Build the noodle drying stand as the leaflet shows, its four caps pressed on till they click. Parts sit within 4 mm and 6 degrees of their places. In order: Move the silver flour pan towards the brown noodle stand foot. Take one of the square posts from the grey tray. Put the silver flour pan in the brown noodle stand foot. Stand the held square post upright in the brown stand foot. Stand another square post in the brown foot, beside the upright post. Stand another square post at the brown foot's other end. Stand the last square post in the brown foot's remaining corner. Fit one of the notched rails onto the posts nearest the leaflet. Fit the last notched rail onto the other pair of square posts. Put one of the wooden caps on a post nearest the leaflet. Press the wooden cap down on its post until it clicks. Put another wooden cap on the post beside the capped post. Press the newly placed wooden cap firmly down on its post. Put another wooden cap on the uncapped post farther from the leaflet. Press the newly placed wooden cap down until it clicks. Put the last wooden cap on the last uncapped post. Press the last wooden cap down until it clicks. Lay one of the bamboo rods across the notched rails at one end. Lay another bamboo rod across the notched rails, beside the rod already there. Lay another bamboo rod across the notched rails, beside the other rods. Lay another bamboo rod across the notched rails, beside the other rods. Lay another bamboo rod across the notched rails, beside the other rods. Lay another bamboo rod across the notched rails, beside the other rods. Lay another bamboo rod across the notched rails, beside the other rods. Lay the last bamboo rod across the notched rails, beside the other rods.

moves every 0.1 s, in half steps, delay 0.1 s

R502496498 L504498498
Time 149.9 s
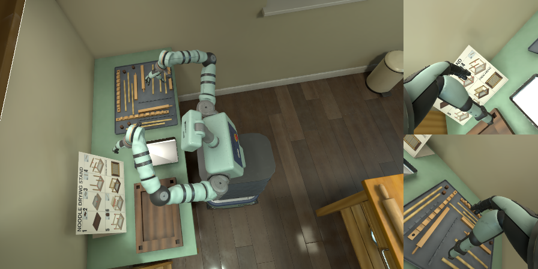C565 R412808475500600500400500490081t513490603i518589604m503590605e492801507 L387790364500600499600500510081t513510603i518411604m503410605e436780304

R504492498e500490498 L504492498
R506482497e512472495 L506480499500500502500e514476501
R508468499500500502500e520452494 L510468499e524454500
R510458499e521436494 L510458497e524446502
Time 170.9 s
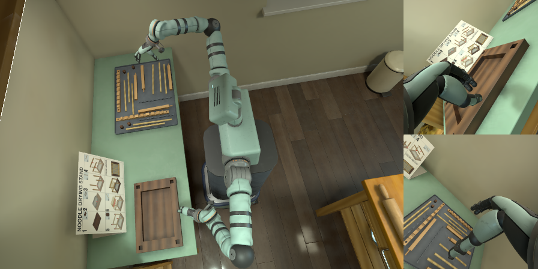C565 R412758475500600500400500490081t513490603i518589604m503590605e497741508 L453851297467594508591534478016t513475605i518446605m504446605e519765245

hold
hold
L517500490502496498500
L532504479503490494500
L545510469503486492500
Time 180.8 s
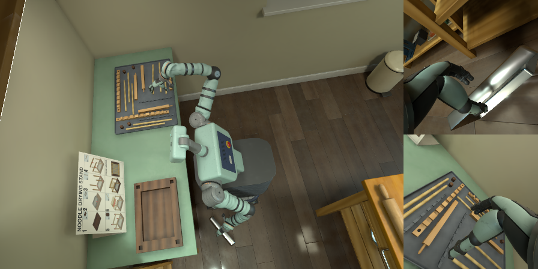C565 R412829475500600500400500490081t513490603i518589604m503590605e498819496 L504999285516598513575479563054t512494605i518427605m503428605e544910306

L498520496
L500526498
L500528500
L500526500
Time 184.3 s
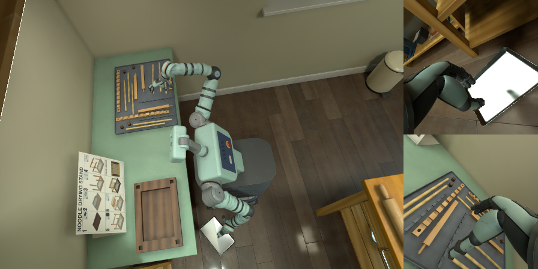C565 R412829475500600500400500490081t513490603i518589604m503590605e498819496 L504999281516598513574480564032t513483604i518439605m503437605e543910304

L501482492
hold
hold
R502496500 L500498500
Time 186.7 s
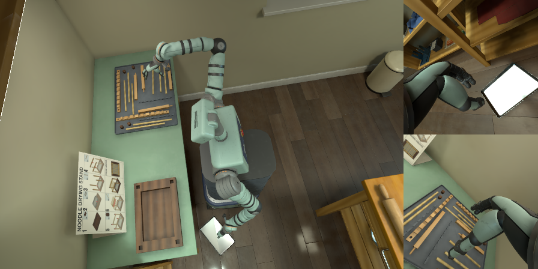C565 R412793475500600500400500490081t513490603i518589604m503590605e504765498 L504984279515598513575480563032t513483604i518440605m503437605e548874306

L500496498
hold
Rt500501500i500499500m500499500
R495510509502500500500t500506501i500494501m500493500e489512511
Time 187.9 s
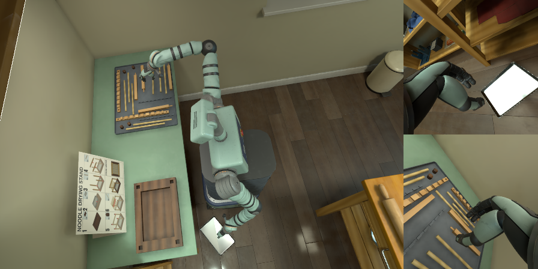C565 R395821492499599514401501489038t513513605i518563606m503564605e492773504 L504984279515598513575480563032t513483604i518440605m503437605e549874306

R453580549514498503500t500503500
R453580549514500503500t500501500i500497500
R452580547515500505500t501508499i500493499m500496499
R452578547515498505500t500502500i500500499m500499500
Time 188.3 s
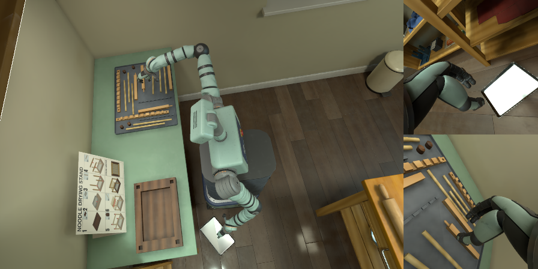C565 R384840503498597523401501488033t513516605i518561606m503561605e481782507 L504984279515598513575480563032t513483604i518440605m503437605e549874306

R454576547514498503500i500502500
R462566540512500503500m500502500
R469552531510500503500m500501500
R482540520
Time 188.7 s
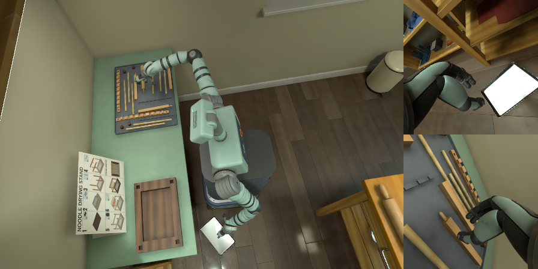C565 R374856513496595532401501487030t513518605i518561605m503561605e471794508 L504984279515598513575480563032t513483604i518440605m503437605e549874306

R495530507
R500516500502500502500
hold
hold
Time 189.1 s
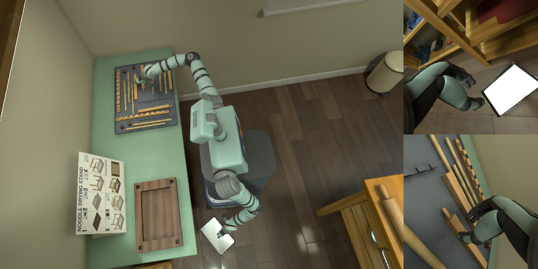C565 R373863515496594534401500486031t513518605i518561605m503561605e467799508 L504984279515598513575480563032t513483604i518440605m503437605e549874306

R502496500
hold
R502500498
R498508498
R496518496500500502500
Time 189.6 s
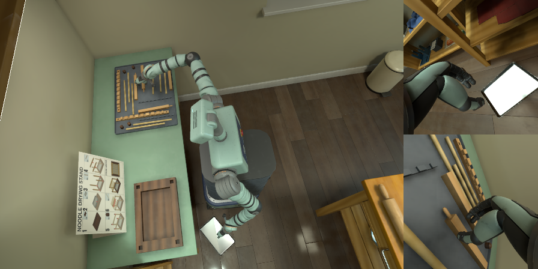C565 R372863515496594534401500486031t513518605i518561605m503561605e467799508 L504984279515598513575480563032t513483604i518440605m503437605e549874306

R496524496
R498526498
R502522498
R502514498
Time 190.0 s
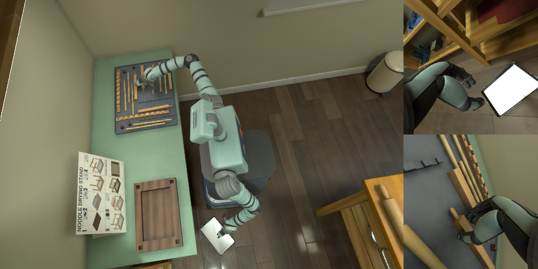C565 R371870514495594534401500486031t513518605i518561605m503561605e465803508 L504984279515598513575480563032t513483604i518440605m503437605e549874306

R502506500
hold
hold
R502500500t500503500i500501500m500498500
Rt501509500i500494500m500491500
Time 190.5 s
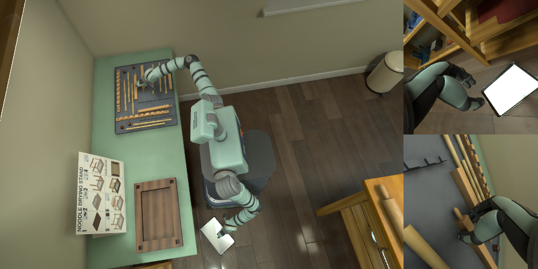C565 R371871514494594534401499486030t513518605i517561605m503561605e465804508 L504984279515598513575480563032t513483604i518440605m503437605e549874306

Ri500489500
hold
Rt500505500
Rt500507499m500495499
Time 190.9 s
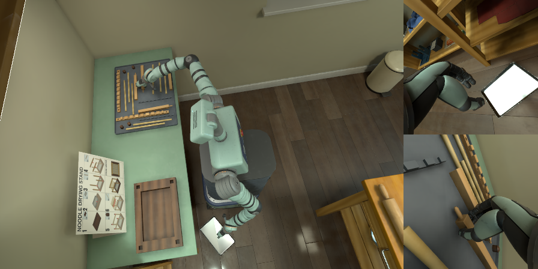C565 R371871514494594534401499486019t514525605i517557606m503554606e465804508 L504984279515598513575480563032t513483604i518440605m503437605e549874306

Rt500509498m500494498
Rt500511497m500492498
Rt500512496m500490497
Rt501512496m501489496
Rt500513495m501487494
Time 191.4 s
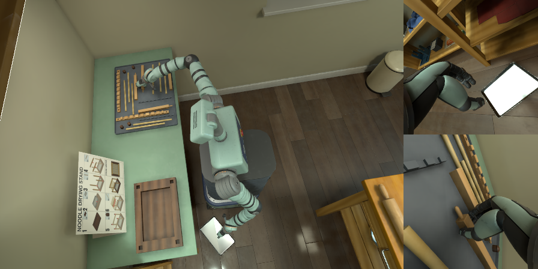C565 R371871514494594534401499486016t513526605i517556606m503554606e465804508 L504984279515598513575480563032t513483604i518440605m503437605e549874306

hold
hold
R506500501
R506494503
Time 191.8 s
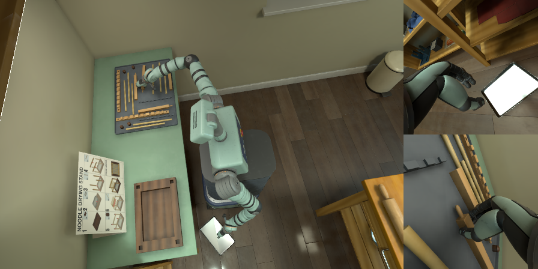C565 R371871514494594534401499486015t514527604i517556606m503553606e465804508 L504984279515598513575480563032t513483604i518440605m503437605e549874306

R504484504502500498500
R502470502t497502500i500495499m500499499
R502456500t497503500i500493499
R502444502t496505500i500492499
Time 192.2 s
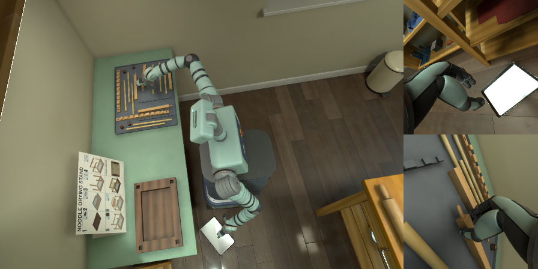C565 R372868515495594534401500486015t514526605i517554606m503553606e466802508 L504984279515598513575480563032t513483604i518440605m503437605e549874306

R500438504t497509499i500492499
R501434508t498513498i500492499m501498499
R499430512t500516495i500491498m501496498
R498428516
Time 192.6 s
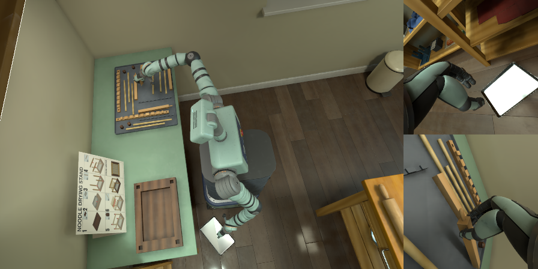C565 R371856516495594534401500486016t510524606i518552607m503554605e468797508 L504984279515598513575480563032t513483604i518440605m503437605e549874306

R498428522
R499430526t501505497m499496499
R497434530t503507497m498494499
R497440532t504510496m498491499
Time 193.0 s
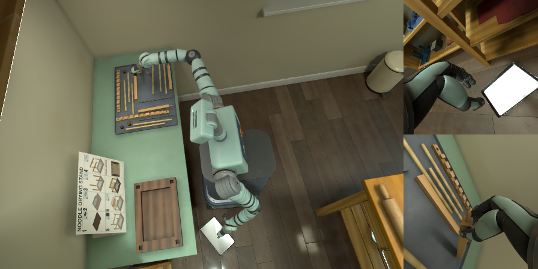C565 R371841521495594534401500486016t509525605i519551607m504555606e468794508 L504984279515598513575480563032t513483604i518440605m503437605e549874306

R495446535t505515495m499491498
R496450539t506519494m501491497
R496456541t506522494m502493496
R496460543
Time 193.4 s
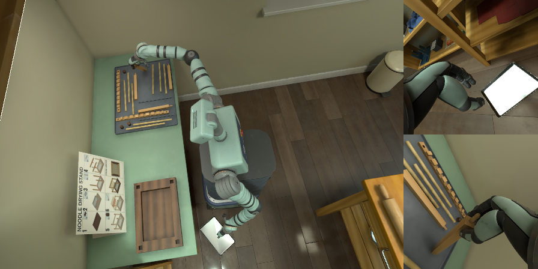C565 R369829529495594534401500486012t512525604i519552607m502548605e465794507 L504984279515598513575480563032t513483604i518440605m503437605e549874306

R496464541
R496468537t499498501m502510502
R495470531t498497502m503515503
R498474524t497496501m503517503
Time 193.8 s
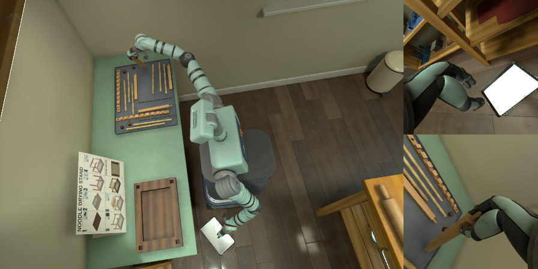C565 R368822539495594534401500486011t514528604i519555608m503548604e459796504 L504984279515598513575480563032t513483604i518440605m503437605e549874306

R501484512t498501500m502513502
R502492502t500508498i499492498m499498500
Rt502515495i499492498m498490499
hold
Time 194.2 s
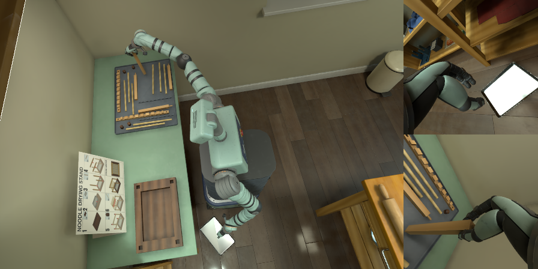C565 R367819542495594534401500486023t510521606i518548606m506564607e455796502 L504984279515598513575480563032t513483604i518440605m503437605e549874306

hold
Rt502507499m499497499
R504494498t503509499m499495498
R506490495t504512499m499493497
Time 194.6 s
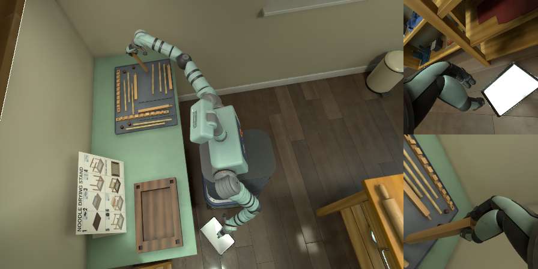C565 R367819542495594534401500486016t510524604i519551607m504555606e455796502 L504984279515598513575480563032t513483604i518440605m503437605e549874306

Rt505517497m500492497
Rt506521495
R502496498t506524492
hold
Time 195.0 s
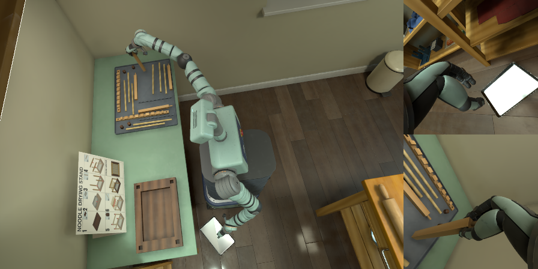C565 R368818542495594534401500486013t512525606i519552608m503550604e456795502 L504984279515598513575480563032t513483604i518440605m503437605e549874306

R502492498
R506484495
R507474493
R509466491
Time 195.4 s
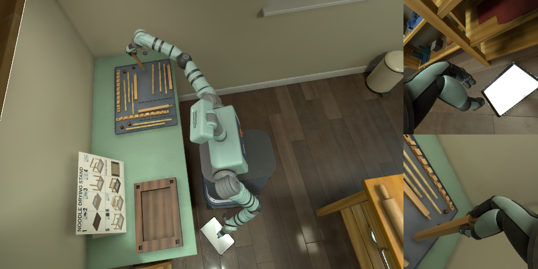C565 R368817542495594534401500486011t514528605i519555608m503549604e456795502 L504984279515598513575480563032t513483604i518440605m503437605e549874306

R509464491
R507468491
R505474493
R504484496
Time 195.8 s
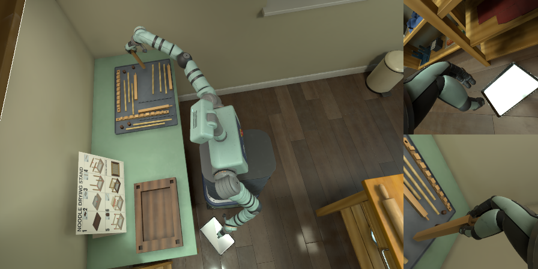C565 R369811541495594534401500486011t515528605i519555608m503549604e456793502 L504984279515598513575480563032t513483604i518440605m503437605e549874306

hold
hold
hold
B496500500
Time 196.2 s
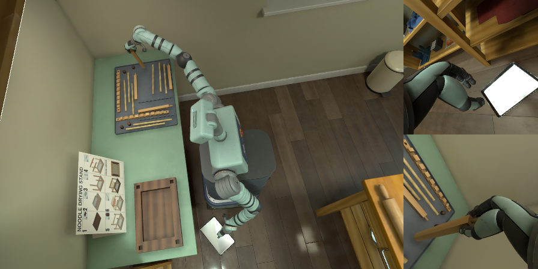C565 R369810540495594534401500486011t515529605i519555608m503549604e456792502 L504984279515598513575480563032t513483604i518440605m503437605e549874306

B488500500
B478499500
B468499500
B458499500
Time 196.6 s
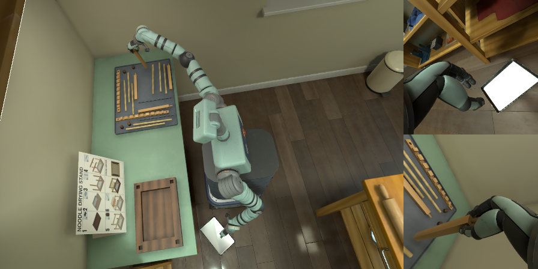C565 R375810541495594534401500486011t515529605i519555608m503549604e461792502 L511984280516598513575480563032t513483604i518440605m503437605e554874306

B450499500
B444498500
B439498500
B436498501
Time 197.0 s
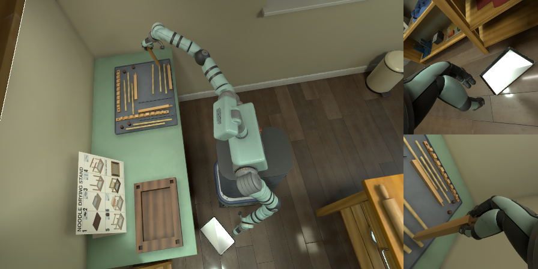C565 R399809544495594534401500486011t515529605i519555608m503549604e483792505 L534984283515598513575480563032t513483604i518440605m503437605e576874309

B435498501
B435498500
B437499500
B441499500
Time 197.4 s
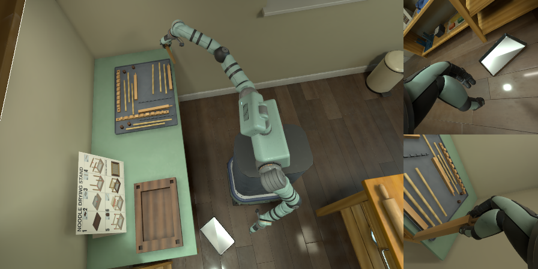C565 R428809548495594534401500486011t515529605i519555608m503549604e511792509 L563984287515598513575480564032t513483604i518440605m503437605e604874313

B446498500
B453498500
B462499500
B472500500
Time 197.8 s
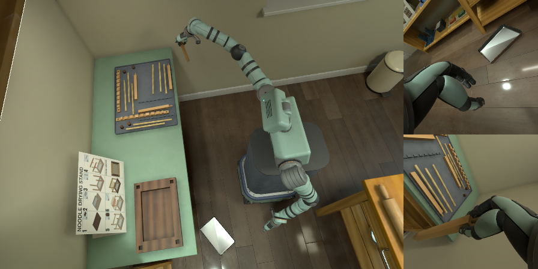C565 R451809551495594534401500486011t515529605i519555608m503549604e534792511 L586984290515598513575480564032t513483604i518440605m503437605e628874316

B482500500
B492499500
hold
hold
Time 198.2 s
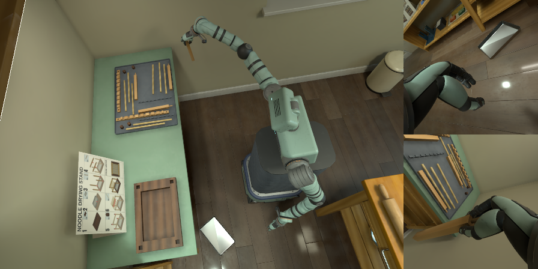C565 R457809551495594534401500486011t515529605i519555608m503549604e543792513 L592984291515598513575480564032t513483604i518440605m503437605e637874317

L500498500
hold
hold
hold
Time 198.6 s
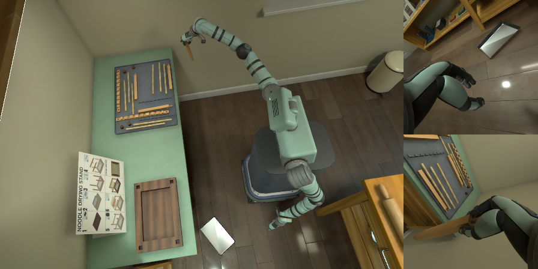C565 R456809551495594534401500486011t515529605i519555608m503549604e543792513 L592984291515598513574480564032t513483604i518440605m503437605e637874317

hold
R499512492
R498528484498500502500
R502546476
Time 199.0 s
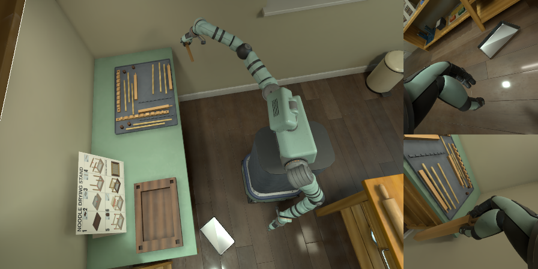C565 R456812550495594534401500486011t515529605i519555608m503549604e544793513 L592984291515598513574480564032t513483604i518440605m503437605e637874317

R505562469500498502500
R506576461
R508582457498496500500
R510584455
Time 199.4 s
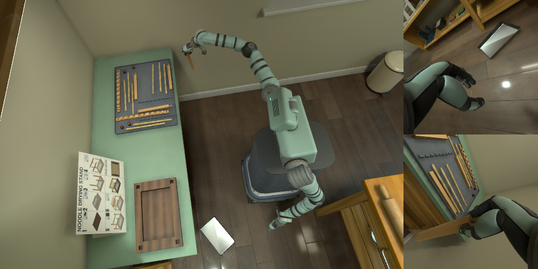C565 R456828543493594534401499485011t515529605i519555608m503549604e551795517 L592984291515598513574480564032t513483604i518440605m503437605e637874317

R512584455500496500500
R511582453500494500500
R513580450498492500500
R515578448498490500500
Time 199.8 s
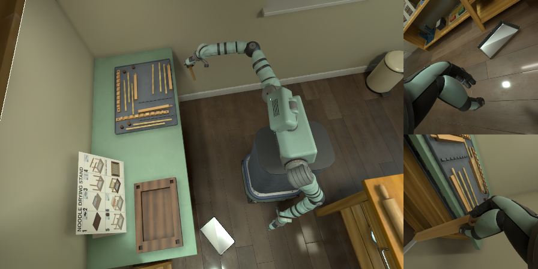C565 R458847533492594534402499481011t515529605i519555608m503549604e556796519 L592984291515598513574480564032t513483604i518440605m503437605e637874317

R519576446500488500500
R520576444500486500500
R522574443500484498500
R524572441500484498500
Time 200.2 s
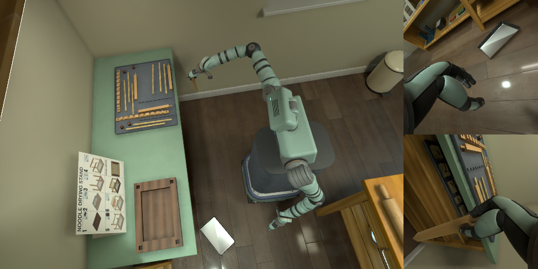C565 R462865521489594533404499472011t515529605i519555608m503549604e557799520 L592984291515598513574480564032t513483604i518440605m503437605e637874317

R526568439498482500500
R530566437498480500500
R532566437500480500500
R534566436500478500500e496534500
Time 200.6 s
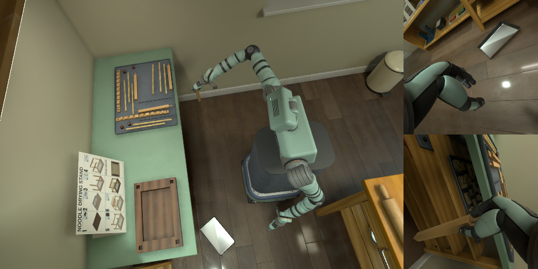C565 R467882508485594531409499459011t515529605i519555608m503549604e557804521 L592984291515598513574480564032t513483604i518440605m503437605e637874317

R536566438500478500500e498536500
R538566438500478500500
R540564438500478500500
R542564439500478500500
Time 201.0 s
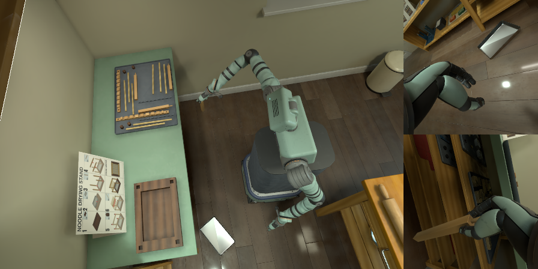C565 R475897494480594528417499444011t515529605i519555608m503548604e557813521 L592984291515598513574480564032t513483604i518440605m503437605e637874317

R542564439498480500500
R543566443500480500500
R543564445500480500500
R547566445500482500500
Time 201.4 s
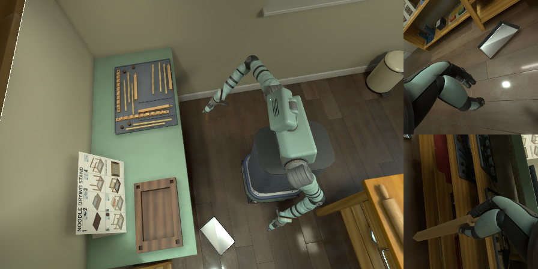C565 R483913481476594525427499431011t515529605i519555608m503548604e559826520 L592984291515598513574480564032t513483604i518440605m503437605e637874317

R547566447500482500500
R547566449500482500500
R549568451500484500500
R550568453500486500500
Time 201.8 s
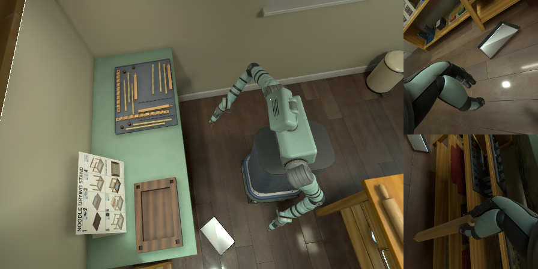C565 R493928469473594521437499422011t515529605i519555608m503548604e563840517 L592984291515598513574480564032t513483604i518440605m503437605e637874317

R550568455500486500500
R550566455500486500500
R550566455500486500500
R548562457500486500500
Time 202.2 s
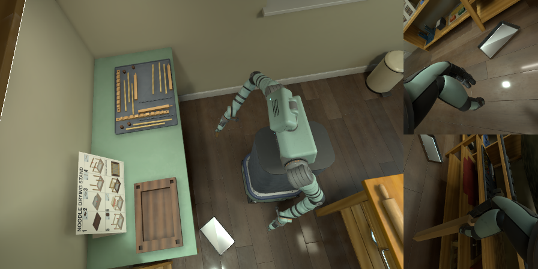C565 R504944459471594518446499416011t515529605i519555608m503548604e568854510 L592984291515598513574480564032t513483604i518440605m503437605e637874317

R545556463500488500500
R533542473500492500500
R522526482500494500500
R511510491
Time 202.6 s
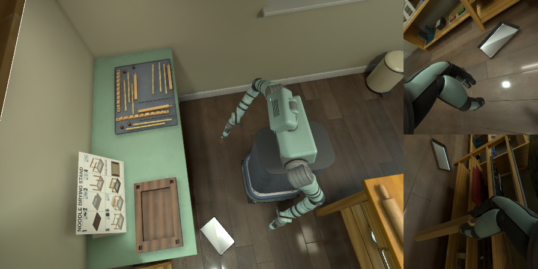C565 R512956452469594515453499412011t515529605i519555608m503548604e573863503 L592984291515598513574480564032t513483604i518440605m503437605e637874317

hold
hold
hold
hold
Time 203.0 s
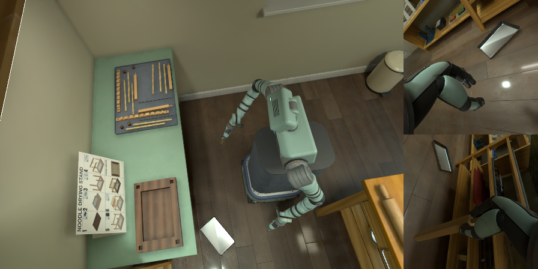C565 R513957451469594515454499411011t515529605i519555608m503548604e573865502 L592984291515598513574480564032t513483604i518440605m503437605e637874317

R500498502
hold
R500498502
hold
hold
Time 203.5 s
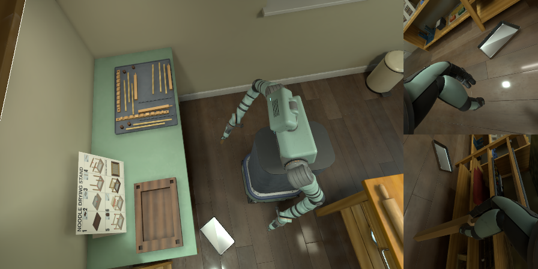C565 R513957451469594515454499411011t515529605i519555608m503548604e573865502 L592984291515598513574480564032t513483604i518440605m503437605e637874317

hold
B500501503
B502505513
B505510526
B508514538
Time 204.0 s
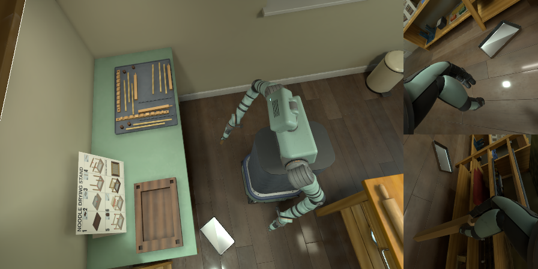C565 R512957449469594514455499411011t515529605i519555608m503548604e571865501 L594984290515598513573480565032t513483604i518440605m503437605e638874317

B510519550
B511523560
B512525567
B513527571
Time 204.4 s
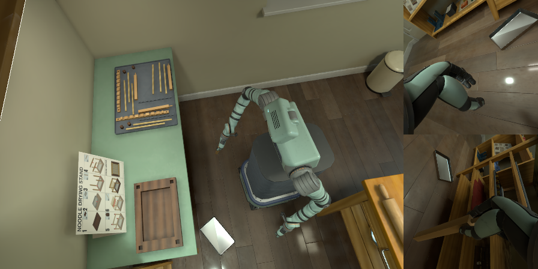C565 R501957425467594510469499405011t515529605i519555608m503548604e552865485 L606984279513598516563480575032t513483604i518440605m503437605e646874313

B514528573
B514527572
B513526569
B511524562
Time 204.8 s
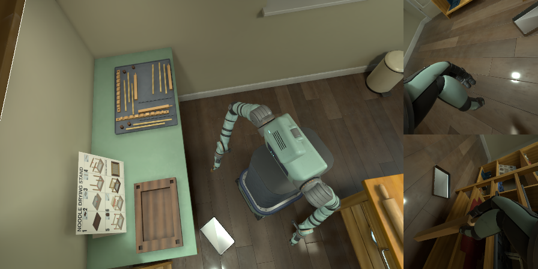C565 R493957387466594502491499400011t515529605i519555608m503548604e529865457 L627984268509598518545480587032t513483604i518440605m503437605e658874310

B510521554
B509516543
B506512531
B503507518
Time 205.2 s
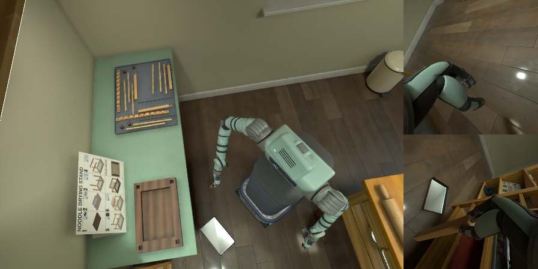C565 R492957357466594497508499400011t515529605i519555608m503548604e516865432 L644984262506598520530480593032t513483604i518440605m503437605e668874309

hold
B501500502
B501501502
B501501503
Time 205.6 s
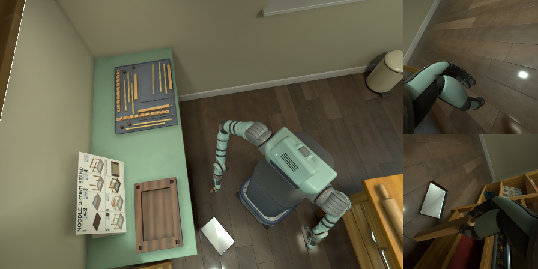C565 R493957351466594495511499401011t515529605i519555608m503548604e514865427 L648984262505598519526480594032t513483604i518440605m503437605e670874309

B501502505
B501503507
B501503508
B502503509
